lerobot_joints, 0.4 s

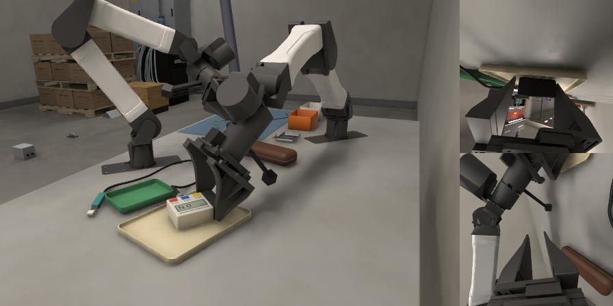R joints 90 -33 146 33 147 -46, 219 -122 154, 84 31 -45, -38 -27 -89, 28. L joints 54 54 59 26 70 -21, 383 -219 19, 9 -70 -70, 99 13 0, 75. Camera 937 -391 319, -88 34 -32, 36 93 -2
{"right_j1.pos": 90.2, "right_j2.pos": -33.3, "right_j3.pos": 145.8, "right_j4.pos": 33.3, "right_j5.pos": 147.0, "right_j6.pos": -45.7, "right_grip.pos": 37, "left_j1.pos": 54.1, "left_j2.pos": 53.6, "left_j3.pos": 58.5, "left_j4.pos": 26.3, "left_j5.pos": 70.2, "left_j6.pos": -20.6, "left_grip.pos": 99}

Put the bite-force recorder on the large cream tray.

{"right_j1.pos": 90.2, "right_j2.pos": -33.3, "right_j3.pos": 145.8, "right_j4.pos": 33.3, "right_j5.pos": 147.0, "right_j6.pos": -45.7, "right_grip.pos": 37, "left_j1.pos": 54.1, "left_j2.pos": 52.4, "left_j3.pos": 57.9, "left_j4.pos": 31.0, "left_j5.pos": 70.2, "left_j6.pos": -20.8, "left_grip.pos": 99}
